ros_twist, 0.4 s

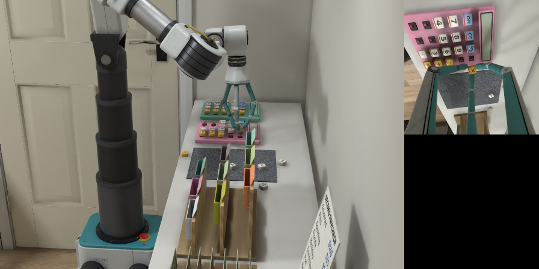R 426 -30 67, 6 -13 -99, 81 -57 12, 22, tips 0 -18 200, 15 9 199, -15 9 199. Base. Camera 465 -1842 853, -8 91 -41, 100 9 0

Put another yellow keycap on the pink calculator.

twist: {linear: {x: -0.029, y: 0.015, z: -0.035}, angular: {x: -0.01, y: 0.00, z: -0.14}}
gripper: {position: 0.008}
thumb: {thumb_x: 0.000, thumb_y: 0.000, thumb_z: 0.000}
index: {index_x: 0.000, index_y: 0.000, index_z: 0.000}
middle: {middle_x: 0.000, middle_y: 0.000, middle_z: 0.000}
cmd_vel: {linear: {x: 0.000, y: 0.000}, angular: {z: 0.000}}
